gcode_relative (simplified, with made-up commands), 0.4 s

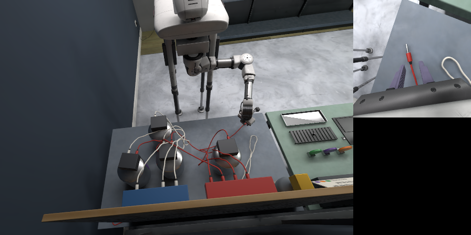R 548 353 801, -15 24 -96, 83 56 2, 36. Base. Camera 1147 -115 1910, -54 -3 -84, 8 99 -9

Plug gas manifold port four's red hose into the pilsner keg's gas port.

G91 G1 X-14.1 Y10.7 Z-34.8 A-0.1 B0.7 C0.1 S35.5
